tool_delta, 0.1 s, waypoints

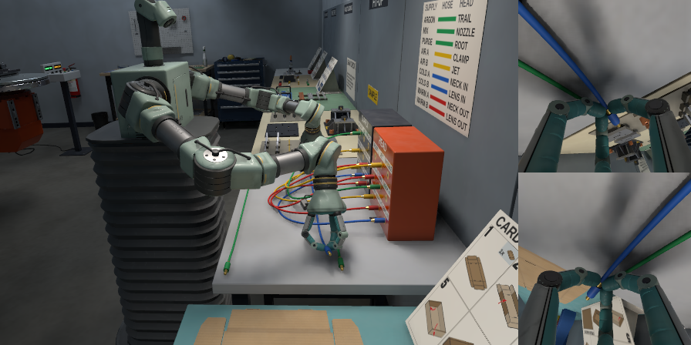R 146 521 830, 0 90 -43, 100 1 1, 3, tips 0 -15 132, 2 3 132, -7 7 131. L 198 520 1539, 6 90 43, -99 -1 17, 4, tips 0 14 134, 6 -4 131, -5 -8 131. Camera 553, -2 35 94, 100 5 0

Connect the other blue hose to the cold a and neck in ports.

R496496490500500500497t500514491i486490487m513490488 L497506489500500500496t500486490i486509488m512512487
